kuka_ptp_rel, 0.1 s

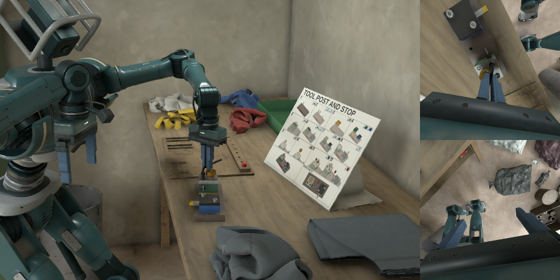R joints 135 81 -102 127 -64 111 -130, 290 -331 1059, 0 0 -100, 0 -100 0, 110. L joints 103 35 -104 100 -81 81 -50, 463 136 907, 0 -1 -100, -92 39 0, 5. Torso joints 330. Base. Camera 857 -1369 1519, -24 92 -32, 97 25 0

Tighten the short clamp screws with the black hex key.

L: PTP_REL {A1 0.08, A2 -0.03, A3 -0.13, A4 0.18, A5 -0.13, A6 0.10, A7 0.88}
L: GRIP(4.7)
